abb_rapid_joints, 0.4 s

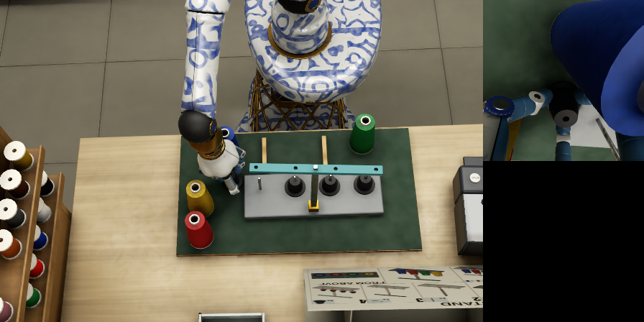R joints 56 31 34 106 -9 51 -99, 456 -175 943, 3 18 -98, 18 97 18, 28, tips 0 -22 146, 20 10 146, -19 10 146. Torso joints 541. Base. Camera 1106 -53 2401, -43 -6 -90, 1 100 -7
MoveAbsJ [56.2,31.1,34.3,106.1,-9.2,50.8,-98.8], vmax, fine, tool0;
g_MoveTo 27.9;
Set_thumb [0.0,-22.4,146.4];
Set_index [19.6,10.3,145.8];
Set_middle [-18.6,10.4,146.1];
Set_torso [541.4];
Set_base [0.0,0.0,0.0];

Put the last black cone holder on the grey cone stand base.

MoveAbsJ [55.7,26.2,33.4,106.9,-4.6,51.7,-89.8], vmax, fine, tool0;
g_MoveTo 13.0;
Set_thumb [0.0,-13.7,142.7];
Set_index [8.6,4.8,140.9];
Set_middle [-6.6,3.3,140.1];
Set_base [0.1,0.0,0.0];
